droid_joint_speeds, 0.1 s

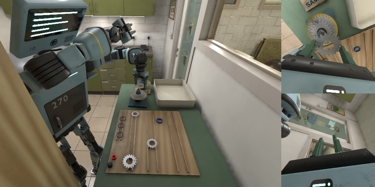R joints 130 -12 -82 73 108 -8 67, 322 356 579, 3 100 2, -54 0 84, 29. L joints 101 79 -82 118 -86 98 114, 359 404 188, 0 1 -100, 97 -26 0, 77. Torso joints 507. Base. Camera 715 -392 688, -34 76 -55, 91 41 1

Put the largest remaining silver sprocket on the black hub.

[0.00, 0.00, 0.00, 0.00, 0.00, 0.00, 0.00, 0.73, -0.15, 0.31, -0.02, 0.18, -0.08, -0.16, 0.88, 0.37, 0.000, 0.000, 0.000, 0.00]
